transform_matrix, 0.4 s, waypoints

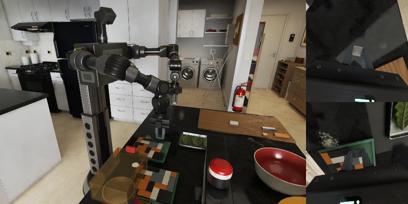R 592 -221 966, 0 0 -100, 99 14 0, 25. L 519 210 1012, 0 0 -100, 65 76 0, 25. Base. Camera 920 -980 1496, -41 84 -36, 90 44 0
right matrix: -0.145 0.989 0.001 0.592 0.989 0.145 0.003 -0.221 0.003 0.001 -1.000 0.966; gripper: 0.025
left matrix: -0.757 0.654 0.003 0.519 0.654 0.757 -0.001 0.210 -0.003 0.001 -1.000 1.012; gripper: 0.025
base: 0.000 0.000 0.000

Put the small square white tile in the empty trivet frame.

right matrix: -0.143 0.990 0.000 0.592 0.990 0.143 0.003 -0.220 0.003 0.001 -1.000 0.952; gripper: 0.021
left matrix: -0.755 0.656 -0.002 0.520 0.656 0.755 -0.002 0.210 0.001 -0.002 -1.000 1.011; gripper: 0.021
